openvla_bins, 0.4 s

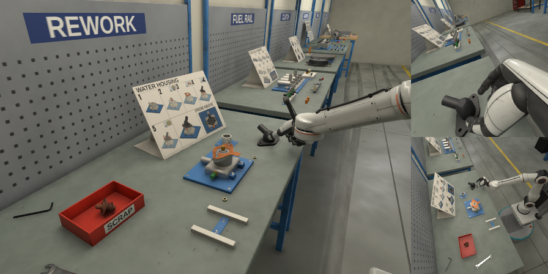R 309 -11 1097, -45 28 85, 82 -24 52, 38, tips 21 25 177, 21 108 178, 9 62 106, -14 57 94, -31 55 84. Base. Camera 1396, 0 -90 -43

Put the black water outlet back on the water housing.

115 131 151 128 128 128 71 128 128 128 128 128 128 128 128 128 128 128 128 128 128 128 128 128 128
